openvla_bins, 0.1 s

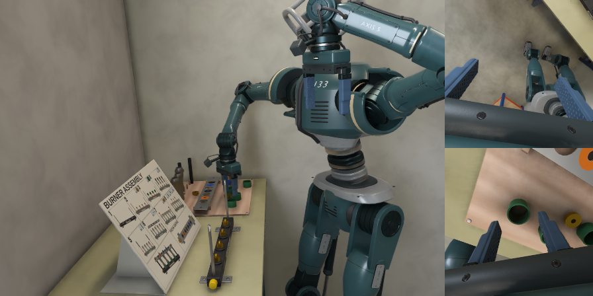R 32 172 1608, 8 97 24, -55 -16 82, 54. L 232 -94 898, 8 97 23, -39 -18 90, 110. Base. Camera 615, -8 -97 -24

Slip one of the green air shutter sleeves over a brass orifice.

128 129 128 128 128 128 124 128 128 128 128 128 128 255 128 128 128
